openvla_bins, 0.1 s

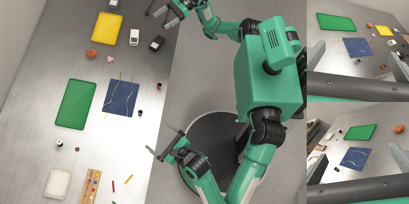R 37 -379 1780, -84 54 -1, -40 -61 68, 110. L 20 133 1500, -67 -49 56, 64 -77 9, 110. Camera 1686, 7 -45 -89

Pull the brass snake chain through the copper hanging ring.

128 128 128 128 128 128 246 128 128 128 128 128 128 255
